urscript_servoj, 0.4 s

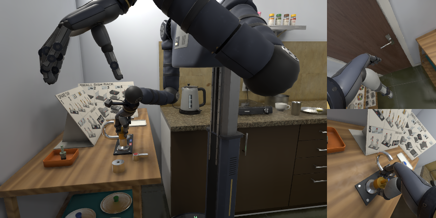R joints 0 -1 -38 101 -38 -113 102, 370 -114 83, 1 0 -100, 25 -97 1, 28, tips 10 25 124, 24 67 125, 6 69 126, -10 43 56, -22 42 51. L joints 23 51 0 120 50 -97 23, 495 359 376, 0 0 -100, -100 0 0, 96, tips 15 12 123, 21 -106 124, 4 -106 125, -13 -107 122, -28 -104 102. Torso joints 911. Base. Camera 491 762 392, -34 -91 -22, -94 35 -1
servoj([0.0009, -0.0206, -0.6695, 1.7690, -0.6715, -1.9802, 1.7737]) # right
rq_move(180) # right
set_thumb([0.010, 0.025, 0.124]) # right
set_index([0.024, 0.067, 0.125]) # right
set_middle([0.006, 0.069, 0.126]) # right
set_ring([-0.010, 0.043, 0.056]) # right
set_little([-0.022, 0.042, 0.051]) # right
servoj([0.4096, 0.8900, 0.0073, 2.1027, 0.8663, -1.6852, 0.4049]) # left
rq_move(0) # left
set_thumb([0.015, 0.012, 0.123]) # left
set_index([0.021, -0.106, 0.124]) # left
set_middle([0.004, -0.106, 0.125]) # left
set_ring([-0.013, -0.107, 0.122]) # left
set_little([-0.028, -0.104, 0.102]) # left
set_torso([0.911])
set_base([0.000, 0.000, 0.0000])

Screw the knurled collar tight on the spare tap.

servoj([0.0006, -0.0237, -0.6683, 1.7702, -0.6704, -1.9883, 1.7724]) # right
rq_move(160) # right
set_thumb([0.009, 0.021, 0.124]) # right
set_index([0.025, 0.072, 0.125]) # right
set_middle([0.008, 0.073, 0.126]) # right
set_ring([-0.010, 0.043, 0.055]) # right
set_little([-0.022, 0.042, 0.050]) # right
servoj([0.4085, 0.8900, 0.0083, 2.1023, 0.8666, -1.6845, 0.4042]) # left
set_base([0.000, 0.000, 0.0002])
